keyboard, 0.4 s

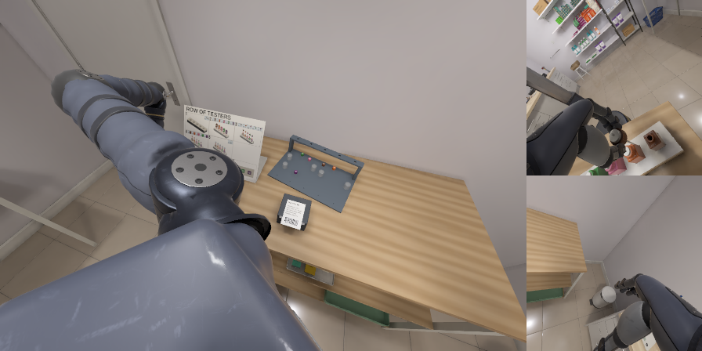R 469 200 -326, 0 100 0, 89 0 46, 96, tips 15 -12 123, 21 106 124, 4 106 125, -13 107 122, -28 104 102. L -414 498 517, 1 100 -2, 22 2 98, 20, tips 15 -27 124, 24 -62 126, 7 -62 125, -10 -42 56, -22 -42 51. Base. Head 63 51. Camera 725, 0 77 63, 100 0 0

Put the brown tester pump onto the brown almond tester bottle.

L> a24 f31 q7 x15
